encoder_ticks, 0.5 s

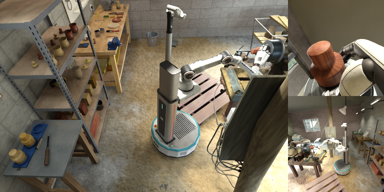R joints 27 63 65 -7 -99 58, 915 -216 314, 97 24 -9, 6 10 99, 85, tips 23 10 177, 33 117 178, 8 116 177, -14 57 87, -30 57 78. Torso joints 574. Base. Camera -959 -912 1387, 34 60 -72, 84 -55 -5
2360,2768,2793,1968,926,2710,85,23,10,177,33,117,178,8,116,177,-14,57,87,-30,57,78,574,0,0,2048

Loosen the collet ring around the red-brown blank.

2383,2652,2839,1667,1140,2613,70,22,41,174,32,101,177,8,101,175,-14,59,80,-30,59,73,573,0,0,2048
